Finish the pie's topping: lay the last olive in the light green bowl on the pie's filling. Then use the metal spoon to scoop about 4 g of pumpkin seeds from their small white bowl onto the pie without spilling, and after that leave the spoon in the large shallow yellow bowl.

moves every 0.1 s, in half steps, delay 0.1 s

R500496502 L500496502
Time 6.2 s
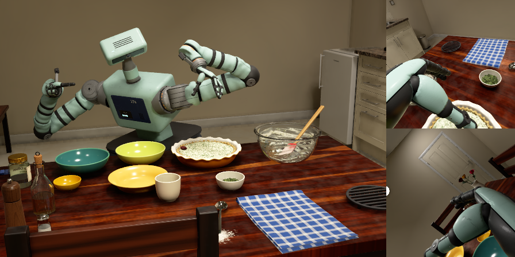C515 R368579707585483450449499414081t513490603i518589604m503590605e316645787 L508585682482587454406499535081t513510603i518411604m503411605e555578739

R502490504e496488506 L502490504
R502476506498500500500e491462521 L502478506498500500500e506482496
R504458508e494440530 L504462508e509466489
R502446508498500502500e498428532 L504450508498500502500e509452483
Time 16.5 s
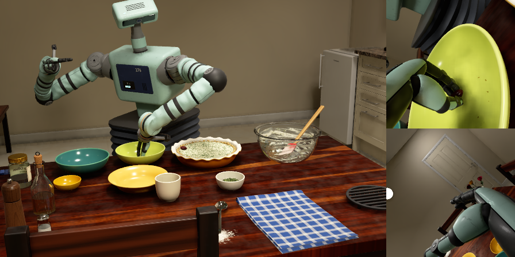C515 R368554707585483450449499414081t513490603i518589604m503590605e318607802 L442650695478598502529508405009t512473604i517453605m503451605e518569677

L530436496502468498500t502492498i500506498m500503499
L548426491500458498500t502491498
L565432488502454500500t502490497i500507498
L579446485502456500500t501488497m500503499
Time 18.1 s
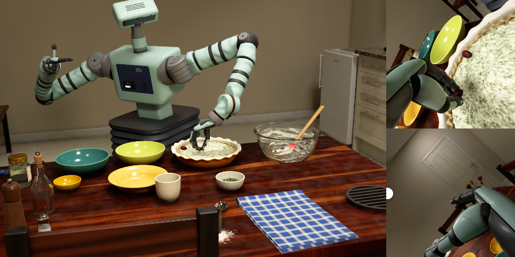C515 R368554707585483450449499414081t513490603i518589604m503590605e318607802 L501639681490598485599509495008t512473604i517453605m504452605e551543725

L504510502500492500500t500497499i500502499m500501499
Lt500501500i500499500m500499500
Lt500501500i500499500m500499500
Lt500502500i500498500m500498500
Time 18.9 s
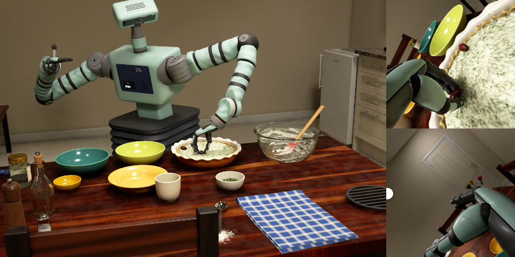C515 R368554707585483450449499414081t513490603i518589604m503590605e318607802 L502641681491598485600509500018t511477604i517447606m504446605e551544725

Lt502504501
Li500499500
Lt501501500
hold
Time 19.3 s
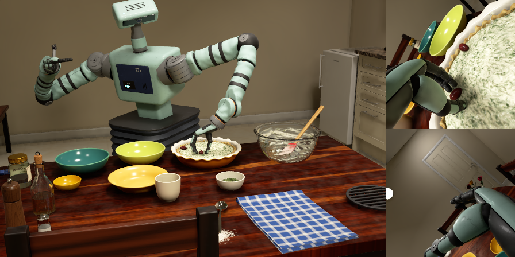C515 R368554707585483450449499414081t513490603i518589604m503590605e318607802 L502641681491598485600509500026t513481605i517442606m504443605e551544725

hold
Lt501501500
Lt501500500
L500490500500496500500t500497500i500503500m500503500
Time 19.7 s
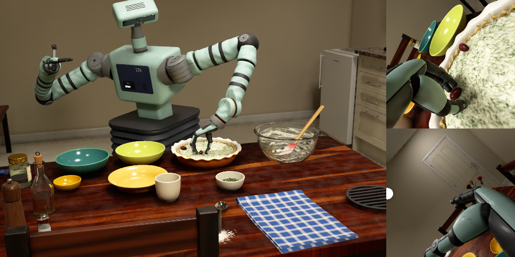C515 R368554707585483450449499414081t513490603i518589604m503590605e318607802 L502641681491598485600509500026t513480604i517442606m504443605e551544725

L502474494500484502500i500504499m500501500
L503458480502472506500t499500500i500502500
L507446451502462508500t499500500i500502500m500501500
L512446425502456508500t500496499i500504499m500502499
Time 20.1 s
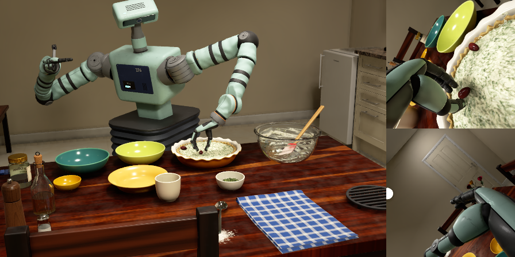C515 R368554707585483450449499414081t513490603i518589604m503590605e318607802 L503635677491598485598512516022t513479604i517445605m504444605e551541729

L513456409500458508500t500497500i500501500m500501500
L514468401498460508500t501497500i500502500m500501500
L516478399498464508500t500501500i500498500m500500501
L516484399498468508500t500500501
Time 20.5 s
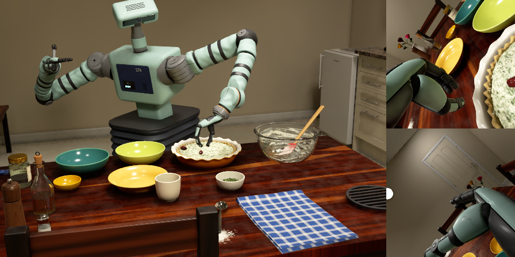C515 R368554707585483450449499414081t513490603i518589604m503590605e318607802 L505627656490598483587517546017t513476604i517447605m504445605e550541723

L516488397496468506500
L514492397496468504500
L514494397496470504500m500500499
L514496397496470504500t500500499
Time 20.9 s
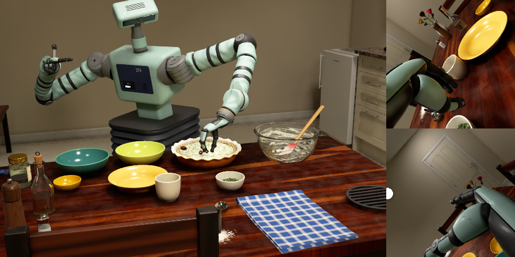C515 R368554707585483450449499414081t513490603i518589604m503590605e318607802 L509625632489598481573521565018t513476605i517445605m504445606e546546710

L514500397496468504500
L516504397494468504500
L514506397494468504500
L514508397494466504500
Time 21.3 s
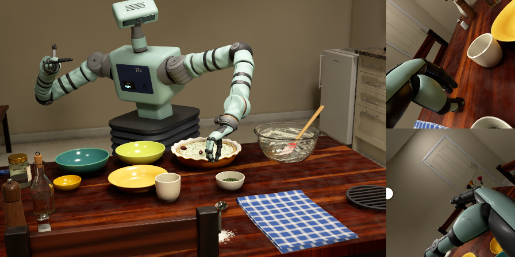C515 R368554707585483450449499414081t513490603i518589604m503590605e318607802 L512626609490597477555525580018t513476604i517445605m504445605e540554697

L514512399492462504500e446544431
L512518403492458504500
L509524415490454505500
L506526438490454505500
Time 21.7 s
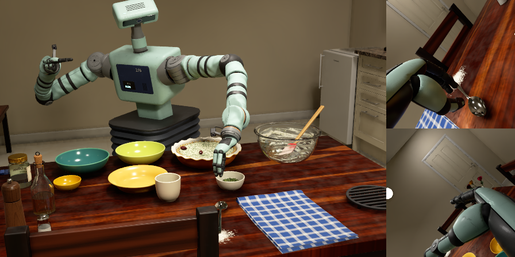C515 R368554707585483450449499414081t513490603i518589604m503590605e318607802 L516630586492595471528530591018t513476604i517445605m504445605e527563683

L504518466492464502500
L499506488494478498500
L498500498496490498500
hold
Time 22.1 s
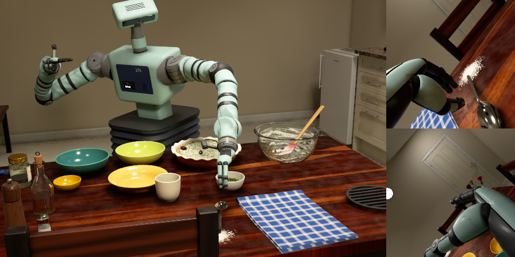C515 R368554707585483450449499414081t513490603i518589604m503590605e318607802 L516634579497594466506534594018t513476604i517445605m504445605e522566680

hold
L498514502
L496530502
L496538502
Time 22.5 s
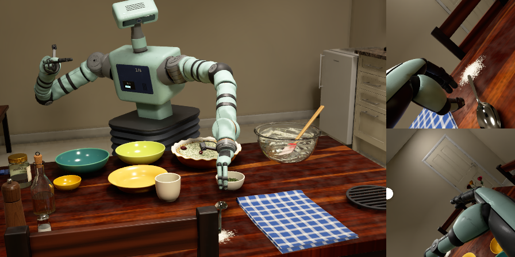C515 R368554707585483450449499414081t513490603i518589604m503590605e318607802 L516637579498594466506534594018t513476604i517445605m504445605e521569679

L494540502500500498500
L496536504
L498528504
L498522504
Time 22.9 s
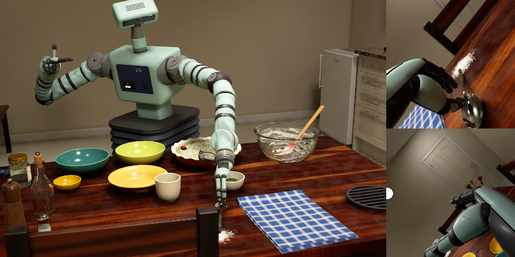C515 R368554707585483450449499414081t513490603i518589604m503590605e318607802 L515646578499594466506534594018t513476604i517445605m504445605e520577679

L498518508
L495510514
L493500520
L493496524
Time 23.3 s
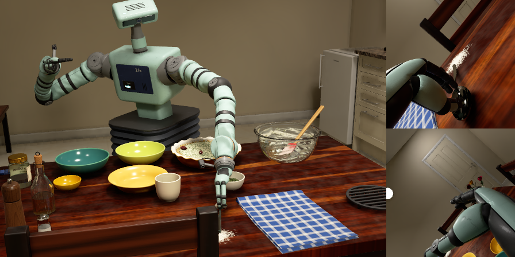C515 R368554707585483450449499414081t513490603i518589604m503590605e318607802 L515650580499594466506534594018t513476604i517445605m504445605e522579680

L492496527t500496500i500502500m500501500
L490496533t501492498i500505499m500503499
L488496539t501490498i500506499
L485496549t500503501i500498501m500500501
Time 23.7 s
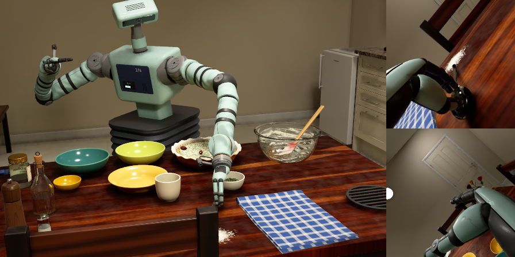C515 R368554707585483450449499414081t513490603i518589604m503590605e318607802 L513650586499594465506535594011t513471603i517448605m504446605e528575684

L481496557
L482496561
L482498561
L480498561m500500499
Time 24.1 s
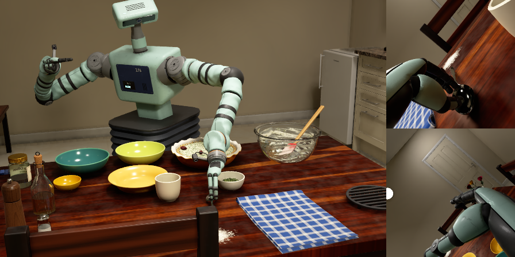C515 R368554707585483450449499414081t513490603i518589604m503590605e318607802 L509650599499594465506535594017t513475604i517446606m504445606e535570689

L480498561t500502500
L482498561
L482498561
L479498559
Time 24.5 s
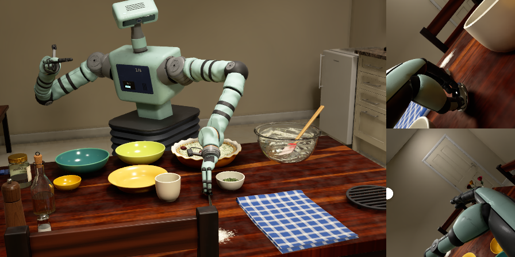C515 R368554707585483450449499414081t513490603i518589604m503590605e318607802 L504650612499594465506535594017t513475604i517445606m504446605e538565693

L479498559
L482498561
L481498559t499502500
L479498559
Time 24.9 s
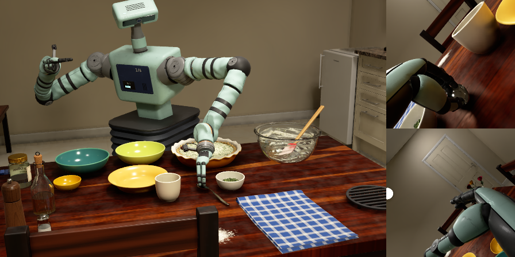C515 R368554707585483450449499414081t513490603i518589604m503590605e318607802 L500650625499594465506535594018t513476604i517445606m504445605e540562695

L481498557
L485498551
L487498543
L490498531
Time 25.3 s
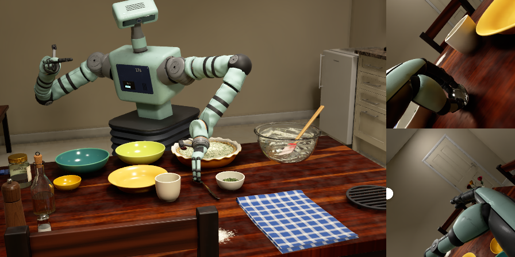C515 R368554707585483450449499414081t513490603i518589604m503590605e318607802 L496650637499594465506535594019t512477604i517445606m504445605e541561697

L495498518t501500501
L498498508
hold
hold
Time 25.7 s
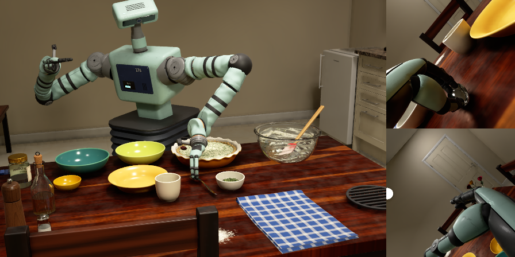C515 R368554707585483450449499414081t513490603i518589604m503590605e318607802 L495650640499594466506534594018t512476605i517445606m504445605e541561697

hold
L500494502
L500490502t501501500
L500490502
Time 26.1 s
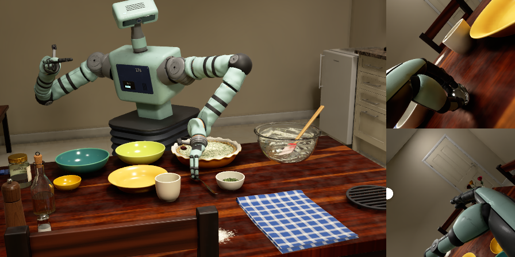C515 R368554707585483450449499414081t513490603i518589604m503590605e318607802 L495650640499594466506534594018t513476605i517445606m504445605e542560697

L500488502t500499500i500501500m500501501
L502476500502500496500
L508466494501500488500m500501500
L523464481504496472500t500499500
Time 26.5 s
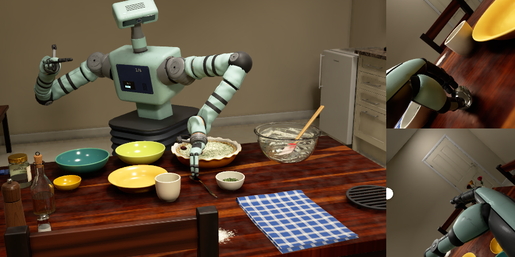C515 R368554707585483450449499414081t513490603i518589604m503590605e318607802 L496646640501594466507533594017t513476605i517446606m504446606e542557698

L534466468510494457500
L538470468515494451500
L538474470521494451500
L535476474529496454500
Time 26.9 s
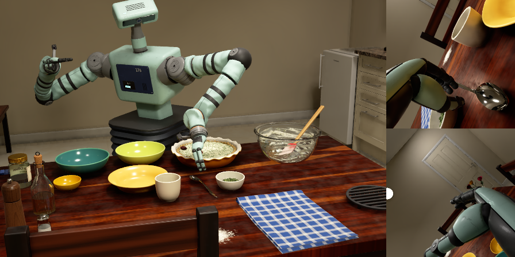C515 R368554707585483450449499414081t513490603i518589604m503590605e318607802 L504640633532591475512522597016t513475605i517446606m504447605e540556697

L531478478536500458500
L527482482542504463500e481506477
L521486485546508471500e479506475
L511486487549512481500e481510477
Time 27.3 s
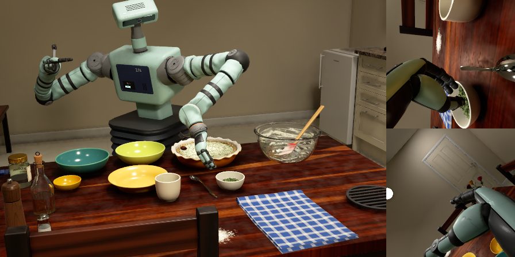C515 R368554707585483450449499414081t513490603i518589604m503590605e318607802 L512636629558581500516489598016t513475605i517446606m504447605e537557693

R500496504 L506490492549516489500e481514477
L500492494548522497500
L494496494546526505500
L488496493543532513500
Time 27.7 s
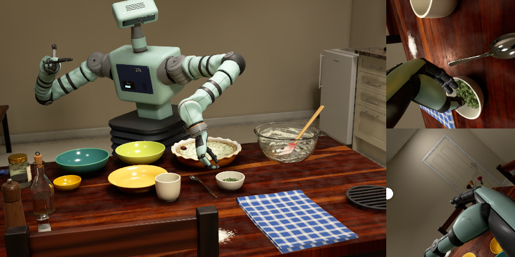C515 R368554707585483450449499414081t513490603i518589604m503590605e318607803 L513634627565573520528452583016t513475605i517446606m504447605e533560689

L482496493537534520500
L480498493532536526500
L477498491526538531500
L475500489520540533500
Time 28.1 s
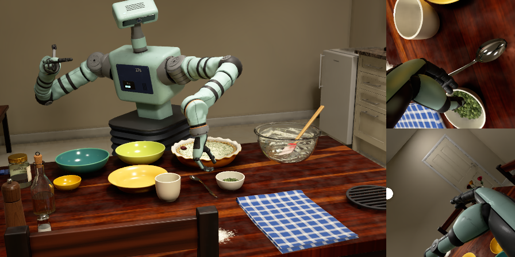C515 R368554707585483450449499414081t513490603i518589604m503590605e318607802 L508635625559577524556440557016t513475605i517446606m504447605e530562686

L475500489514540533500
L475500489506538534500
L475500489502534534500
L483500491502524526500
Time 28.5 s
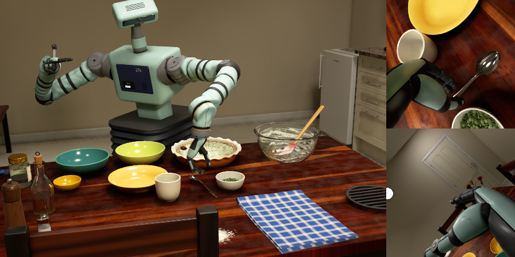C515 R368554707585483450449499414081t513490603i518589604m503590605e318607803 L502636622543589516583454530016t513475605i517446606m504447605e529567684

L492498494499516514500
L494496500498508506500
hold
hold
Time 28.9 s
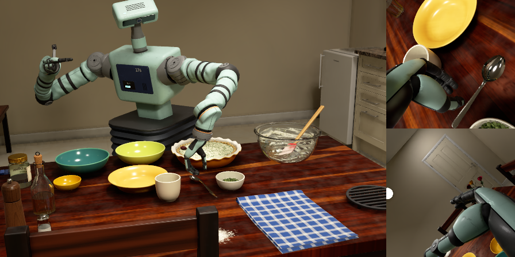C515 R368554707585483450449499414081t513490603i518589604m503590605e318607802 L500636620535593513590463521016t513475605i517446606m504447605e528568684

L506506502500492500500
L512518501500486500500
L516528501500480500500
L518534501498476500500
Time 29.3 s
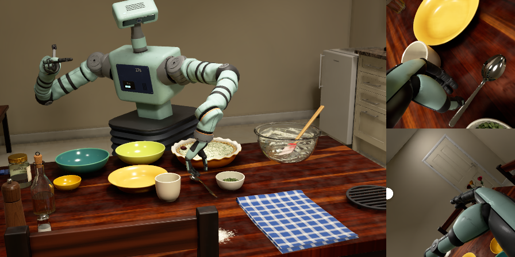C515 R368554707585483450449499414081t513490603i518589604m503590605e318607803 L502640620534593515589463528016t513475605i517446606m504447605e529570684

L516532501498478498500
L510524501500484498500
L504522504500492500500
L502520502
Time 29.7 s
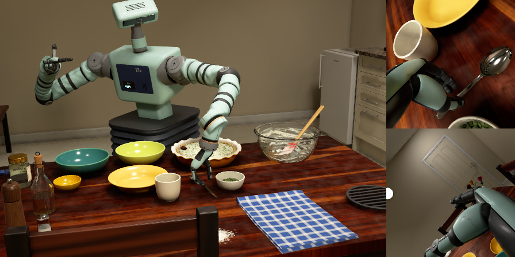C515 R368554707585483450449499414081t513490603i518589604m503590605e318607803 L505647620532593520583462540016t513475605i517446606m504447605e529572684

L500516502
L498512502
L500506502
L500502504
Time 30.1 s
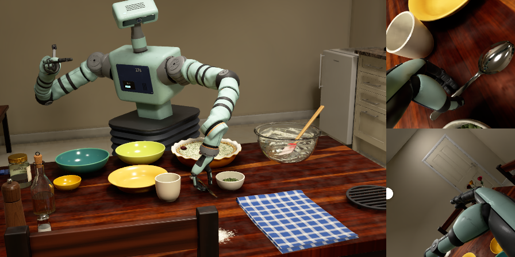C515 R368554707585483450449499414081t513490603i518589604m503590605e318607802 L505651620532593520583463541016t513475605i517446606m504447605e528575684

hold
L500498502
L500498502
Li501499500
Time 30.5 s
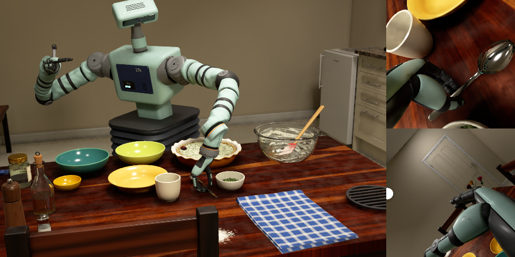C515 R368554707585483450449499414081t513490603i518589604m503590605e318607803 L505652620532593520583463541015t513475605i517448605m504447605e528575684

Lt500496500i501503500m500502500
L500498502t500494499i500505500m500505500
Lt500493499i500505500
Lt500494500i500505500m500505500
Li500506500m500505500
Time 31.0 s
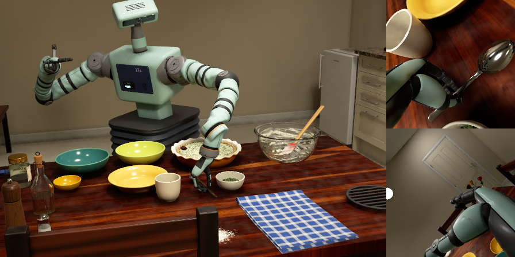C515 R368554707585483450449499414081t513490603i518589604m503590605e318607802 L505652620532593520583463541005t513469605i518453606m504451605e528575684

Lt500501500i500506500m499500500
Lt500496498i499502499m500501499
Lt501491497i499503498m500501499
Lt501490497i499502498m500502499
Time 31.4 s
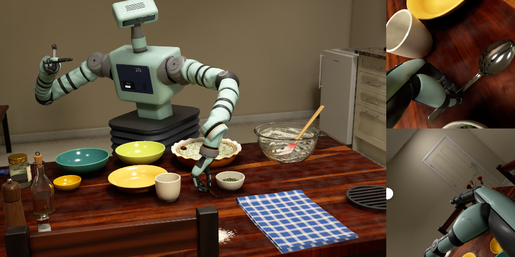C515 R368554707585483450449499414081t513490603i518589604m503590605e318607802 L505652620532593520583462541003t513470605i517456606m504452605e528575684

Lt501489497i500503498m500503499
hold
Lt501492498
L500494502i500501499
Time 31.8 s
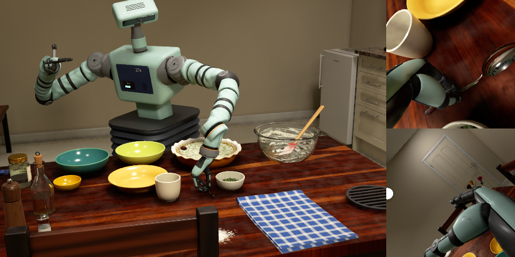C515 R368554707585483450449499414081t513490603i518589604m503590605e318607802 L505652620532593520583463541000t512468605i517458605m503453605e528575684

L500492502
L500490502
L498488504
L498490504
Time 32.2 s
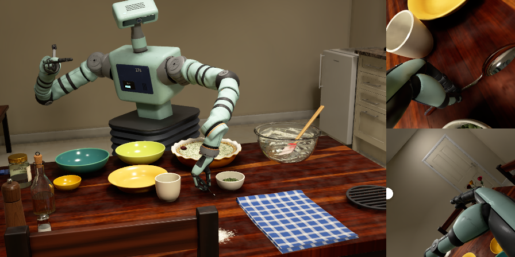C515 R368554707585483450449499414081t513490603i518589604m503590605e318607802 L505651620532593520583463541000t512468605i517458605m503454605e528574684

hold
hold
L498494502500498500500t502488496i500504498m500503499
L498492502t503478491i499510495m500506498
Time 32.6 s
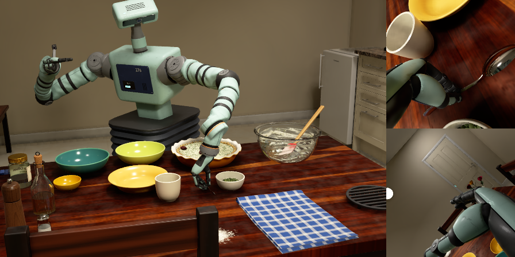C515 R368554707585483450449499414081t513490603i518589604m503590605e318607802 L505650620532593520583463541000t512468605i518458605m503454605e528574684

Lt505469483i498517490m501510496
L500494502t506467481i498518489m501510495
Lt506467481i498521488m501511494
Lt505469482m500512494
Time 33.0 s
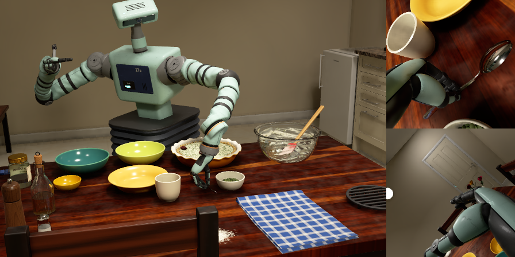C515 R368554707585483450449499414081t513490603i518589604m503590605e318607802 L505650620532593520583463541000t513465604i518456606m505454605e528574684

hold
hold
R500490504 L498488504498500500500
R502474506e500474504 L498472504e502500506
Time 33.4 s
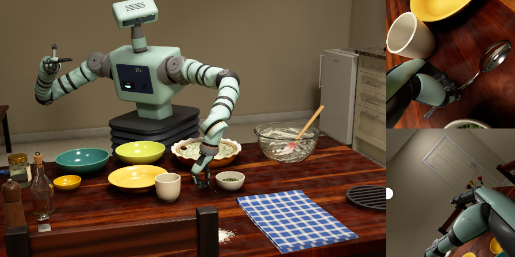C515 R368553707585483450449499414081t513490603i518589604m503590605e318606802 L505649620532593520583463542000t513465604i518456606m507455605e529573684

R502458508498500500500e505452512 L500456502e503500510
R502448508e505442514 L502448504e499496510
R500452506e505444510 L502452506500500500500e494496508
R496460500e507448510 L500458504e490498507
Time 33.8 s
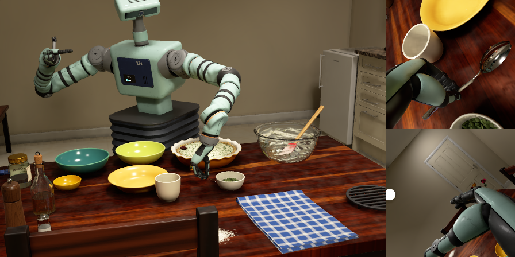C515 R369543708585482450449498414081t513490603i518589604m503590605e318594805 L505639620531593519583463542000t513465604i518456606m507455605e530571687

R496474498e509456514 L496472502t505469483m498513493e482502505
R496490498502500500500 L498490502e484514499
R498500500 Le492516498
Lt506469482i497524487m502509495
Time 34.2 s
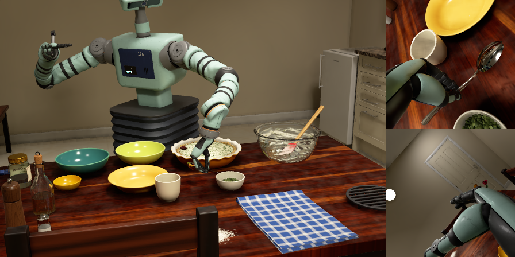C515 R368540708585483450449499414081t513490603i518589604m503590605e319588807 L505636620532593520583463541000t514465604i518456606m501457604e528573688

hold
L498494502500500500500
hold
L498488504498502496500t503469482m501509495
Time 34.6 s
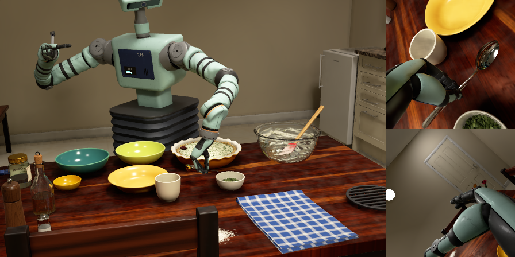C515 R368540707585483450449499414081t513490603i518589604m503590605e319589807 L505636620532593520583463541000t515464604i518455606m503456605e528573688

L498480504494506492500
L500472504489512487500
L500462504487514483500
L502452502483518479500
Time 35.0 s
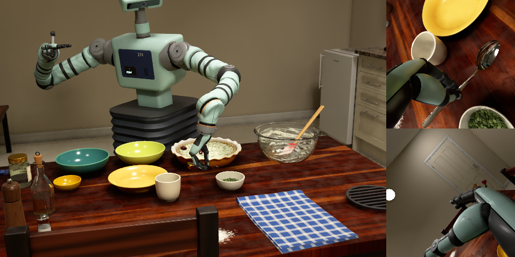C515 R368540707585483450449499414081t513490603i518589604m503590605e319589807 L505631619542590510582458538000t515464604i518455606m505456605e531569689

L504446500477522475500
L506444498474524473500t502470482m499510494
L508446496474524473500
L512448495474524473500
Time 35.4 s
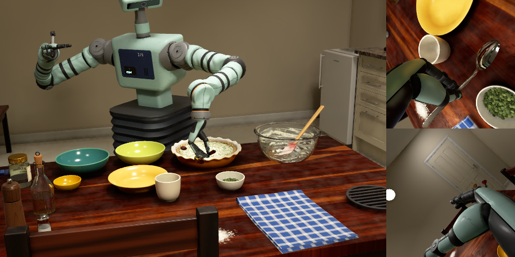C515 R368540707585483450449499414081t513490603i518589604m503590605e319589807 L507619617559579484579448533000t515464604i518455606m502457605e536561692

L512452495475524475500t502470483i497525486m502508495
L512460495473524478500
L514466495471522478500
L516474495471522478500
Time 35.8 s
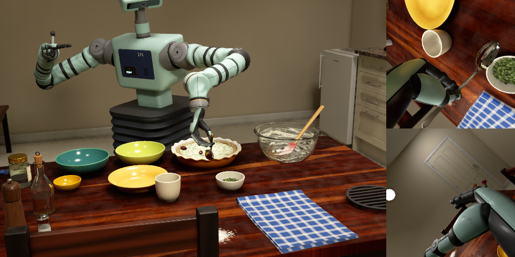C515 R368540707585483450449499414081t513490603i518589604m503590605e319589807 L510610615567561457574441531000t515464604i518455606m504456605e541554696

L514482495471524478500
L512494497469524478500
L508504500469522482500
L506510502475518485500
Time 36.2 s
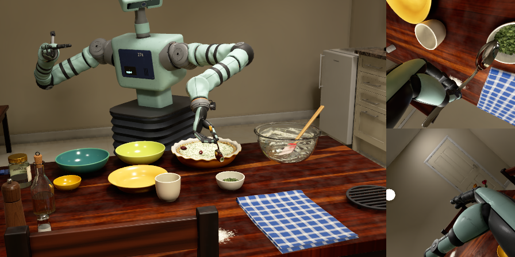C515 R368540707585483450449499414081t513490603i518589604m503590605e319589807 L513609613565538434570436532000t515464604i518455606m504456605e544551700

L504512502479516487500
L502510502483512491500
L500508504490508495500
hold
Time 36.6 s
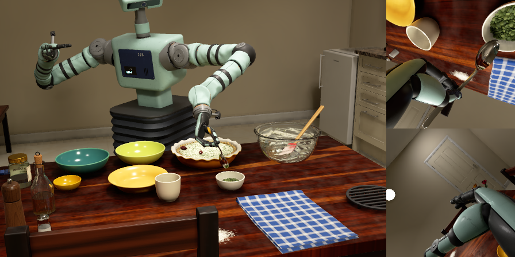C515 R368540707585483450449499414081t513490603i518589604m503590605e319588806 L513611612560525424569436534000t515464604i518455606m504456605e545552702

hold
L500496502498500500500t501471484m500510495
hold
hold
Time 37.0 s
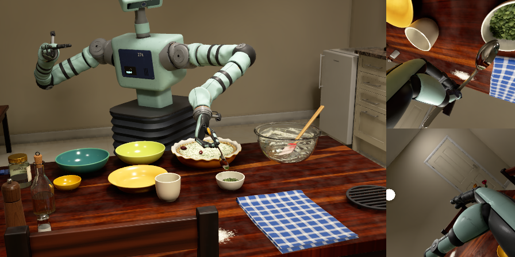C515 R368540707585483450449499414081t513490603i518589604m503590605e319589806 L513612612560524424569436534000t514464604i518456606m505456605e546552702

hold
hold
L500494504
hold
hold
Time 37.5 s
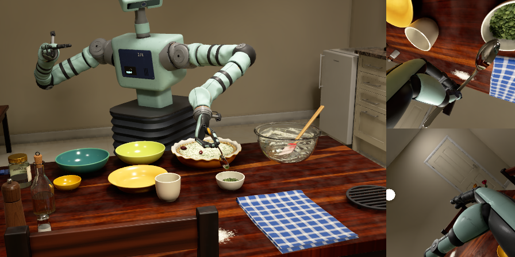C515 R368540707585483450449499414081t513490603i518589604m503590605e319589806 L513611612560524424569436534000t514465604i518456606m505456605e546552702

L500508504496502500500
L498524504494506502500
L498532504492508504500
L500534506490508505500
